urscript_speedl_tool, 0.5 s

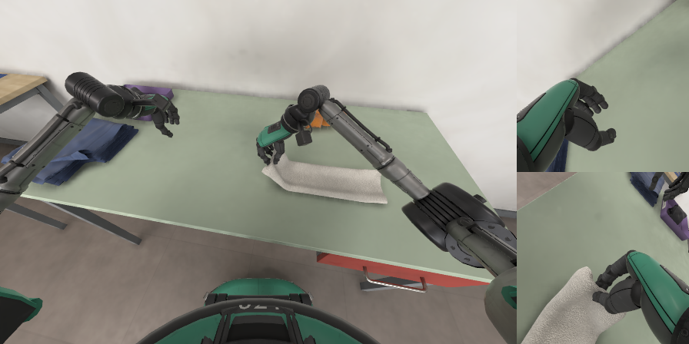R 42 410 356, 12 99 -2, -98 12 17, 3, tips 16 36 125, 21 55 126, 9 53 127, -13 47 121, -28 49 110. L -266 340 432, 1 99 16, -8 16 -98, 36, tips 15 -21 124, 21 -72 126, 4 -72 125, -13 -72 122, -28 -75 109. Base. Head 0 46. Camera 1288, 0 80 60, 100 0 0

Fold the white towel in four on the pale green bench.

speedl(in_tool([0.001, -0.074, -0.071, -0.24, 0.00, 0.00]), a=5) # right
rq_move(255) # right
set_thumb([0.000, 0.000, 0.000]) # right
set_index([0.000, 0.000, 0.000]) # right
set_middle([0.000, 0.000, 0.000]) # right
set_ring([0.000, 0.000, 0.000]) # right
set_little([0.000, 0.000, 0.000]) # right
speedl(in_tool([0.000, 0.000, 0.000, 0.00, 0.00, 0.00]), a=5) # left
rq_move(160) # left
set_thumb([0.000, 0.000, 0.000]) # left
set_index([0.000, 0.000, 0.000]) # left
set_middle([0.000, 0.000, 0.000]) # left
set_ring([0.000, 0.000, 0.000]) # left
set_little([0.000, 0.000, 0.000]) # left
set_base([0.000, 0.000, 0.000])
set_head([0.00, 0.00])
